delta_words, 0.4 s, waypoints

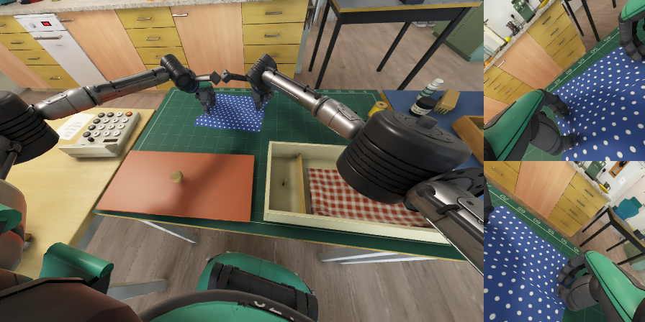R 37 408 526, 0 100 3, 18 -3 98, 6, tips 15 39 122, 23 58 124, 6 60 124, -10 41 64, -21 39 58. L -157 406 541, 0 100 0, -19 0 -98, 34, tips 15 -22 125, 23 -71 125, 6 -71 125, -10 -40 66, -21 -39 59. Base. Camera 421, -6 83 56, 100 7 0

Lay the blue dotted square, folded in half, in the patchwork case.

R down 3 away 1 tipaway 0 open 15t500490503i502508502m500502501r500500502l500500501 L left 1 down 7 tipaway 0 close 2t500498500m500500500r500500500l500500500 B500500500
